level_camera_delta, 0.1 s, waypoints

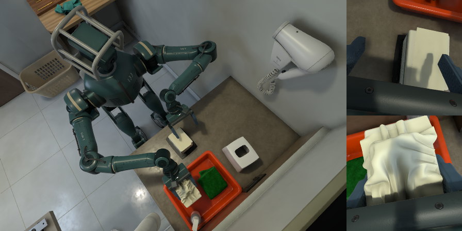R -36 896 -8, 43 69 -59, -81 0 -59, 80. L -28 904 281, 37 75 -54, -82 -1 -57, 110. Base. Camera 1047, -10 92 37, 99 11 0

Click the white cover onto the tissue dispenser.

R500500500500500500497 L633498501493519497500 B500500500
